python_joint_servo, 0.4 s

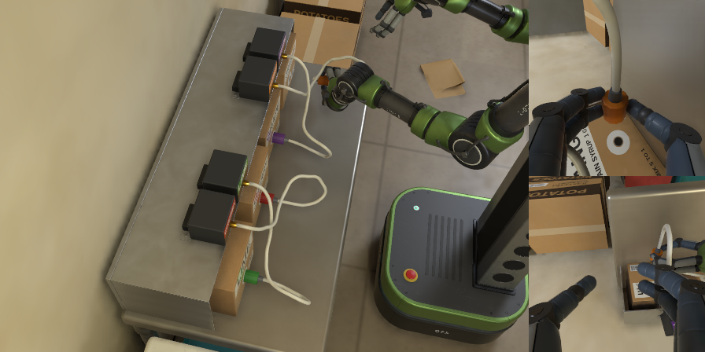R joints -4 -23 136 -41 -86 -82, 416 -276 939, 51 1 -86, 0 100 1, 48, tips 0 -33 145, 12 32 146, -12 32 146. L joints -33 10 75 5 -61 -43, 535 -159 797, 36 -80 -48, 3 52 -85, 22, tips 0 18 144, 12 -22 147, -12 -21 146. Torso joints 651. Base. Camera 465 1002 2000, 12 -55 -83, -98 -21 0
right.servo_j([-0.064, -0.396, 2.367, -0.723, -1.503, -1.438])
right.gripper.move(0.048)
right.move_thumb(0.000, -0.033, 0.145)
right.move_index(0.012, 0.032, 0.146)
right.move_middle(-0.012, 0.032, 0.146)
left.servo_j([-0.570, 0.173, 1.314, 0.083, -1.072, -0.756])
left.gripper.move(0.022)
left.move_thumb(0.000, 0.018, 0.144)
left.move_index(0.012, -0.022, 0.147)
left.move_middle(-0.012, -0.021, 0.146)
torso.move(0.651)
base.move(0.000, 0.000, 0.000)

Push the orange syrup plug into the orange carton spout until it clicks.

right.servo_j([-0.066, -0.398, 2.369, -0.726, -1.500, -1.434])
left.servo_j([-0.500, 0.302, 1.118, 0.108, -1.010, -0.853])
left.gripper.move(0.008)
left.move_thumb(0.000, -0.009, 0.129)
left.move_index(0.012, 0.004, 0.136)
left.move_middle(-0.012, 0.002, 0.137)
